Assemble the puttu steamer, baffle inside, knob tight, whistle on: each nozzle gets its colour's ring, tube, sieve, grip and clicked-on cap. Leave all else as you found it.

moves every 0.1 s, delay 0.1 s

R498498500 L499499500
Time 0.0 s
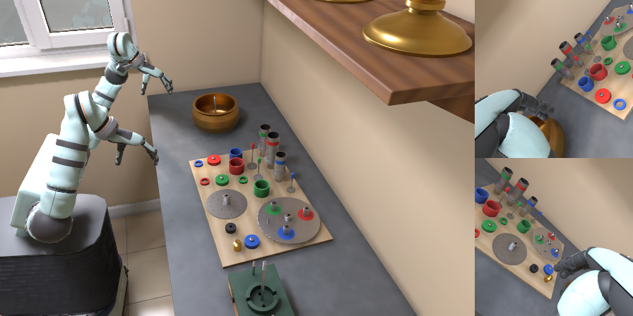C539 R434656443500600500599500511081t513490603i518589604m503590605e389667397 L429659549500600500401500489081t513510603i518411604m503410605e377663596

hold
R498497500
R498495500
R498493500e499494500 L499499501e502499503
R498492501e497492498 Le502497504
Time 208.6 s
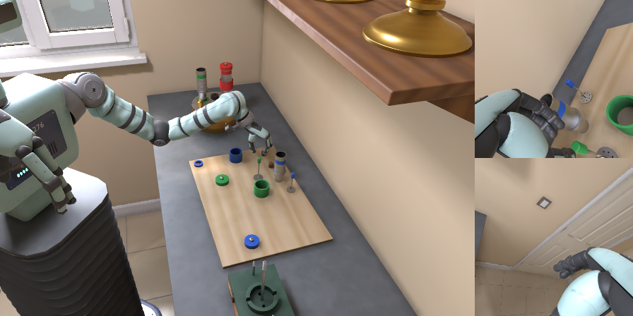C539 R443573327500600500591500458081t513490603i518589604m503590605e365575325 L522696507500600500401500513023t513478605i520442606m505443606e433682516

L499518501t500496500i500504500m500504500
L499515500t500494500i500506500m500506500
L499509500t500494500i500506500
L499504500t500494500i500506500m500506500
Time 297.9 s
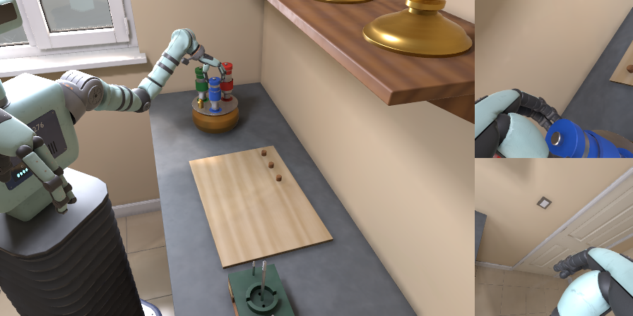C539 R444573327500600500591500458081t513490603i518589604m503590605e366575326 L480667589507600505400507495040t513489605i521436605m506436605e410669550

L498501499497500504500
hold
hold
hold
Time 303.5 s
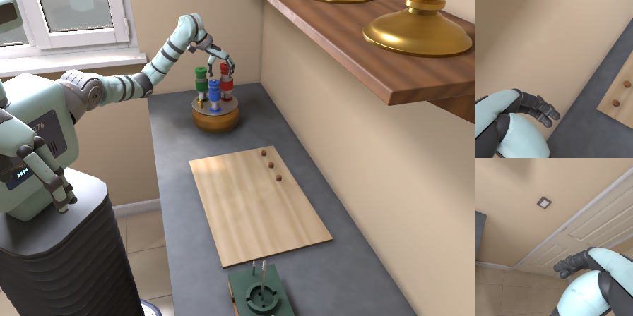C539 R444573327500600500591500458081t513490603i518589604m503590605e366575326 L488650563500600500400500495057t513496604i520426606m505426605e413656556

L514499451e511498496
L514499452e513496496
L513500456
L511499461
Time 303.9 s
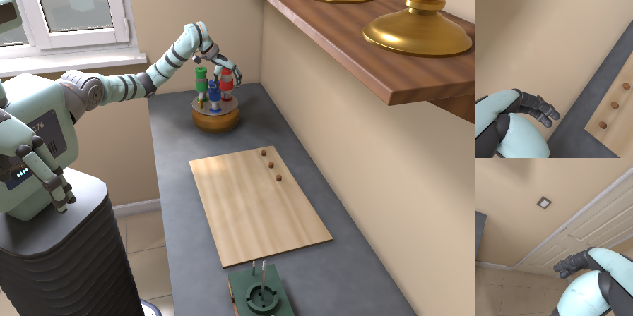C539 R443573327500600500591500458081t513490603i518589604m503590605e366575326 L494650542501600500400501495057t513496604i520426606m505426605e417655554

L507499472
L504498483
L501498493
hold
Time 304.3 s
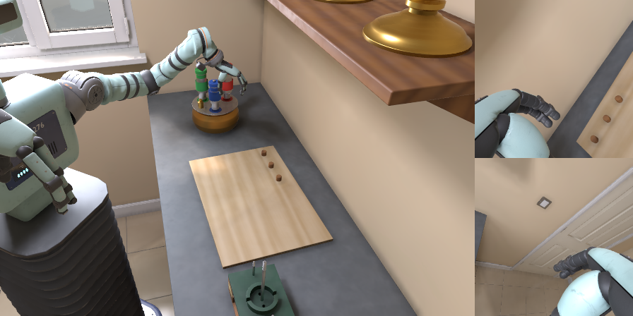C539 R444573327500600500591500458081t513490603i518589604m503590605e366575326 L498650532501600500400501495057t513496604i520426606m505426605e421652554

hold
hold
hold
hold
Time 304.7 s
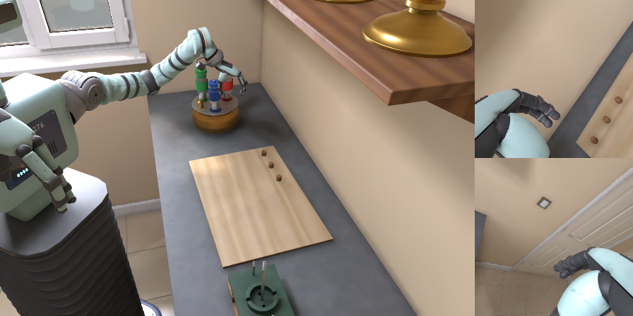C539 R443573327500600500591500458081t513490603i518589604m503590605e366575326 L498650532501600499400501495057t513496604i520426606m505426605e421652554

hold
hold
hold
hold
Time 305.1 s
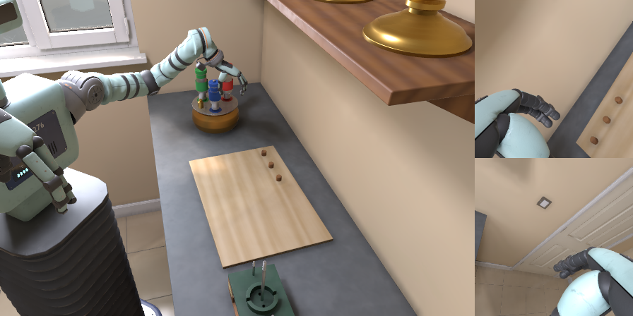C539 R444573327500600500591500458081t513490603i518589604m503590605e366575326 L498650532501600499400501495057t513496604i520426606m505426605e421652554

hold
hold
hold
hold
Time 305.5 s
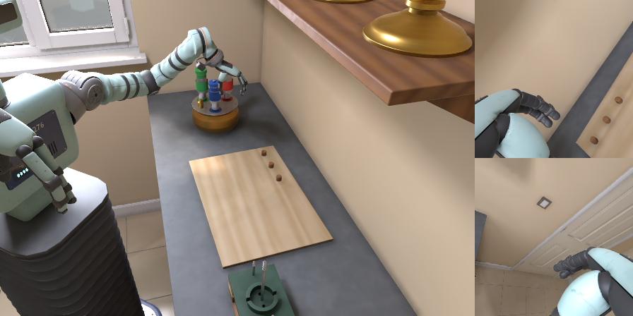C539 R444573327500600500591500458081t513490603i518589604m503590605e366575326 L498650532501600499400501495057t513496604i520426606m505426605e421652554

done
